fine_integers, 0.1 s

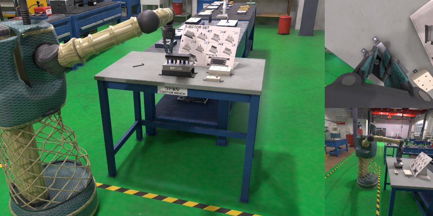R 841 -276 157, 3 6 -100, 84 -54 0, 18. Base. Camera -621 -1765 706, 62 66 -42, 72 -69 -3
84146,-27571,15710,-27299,-14812,-833,1795,0,0,0

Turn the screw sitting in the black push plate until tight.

83729,-27386,15661,-24154,-19375,-723,1795,3,0,2
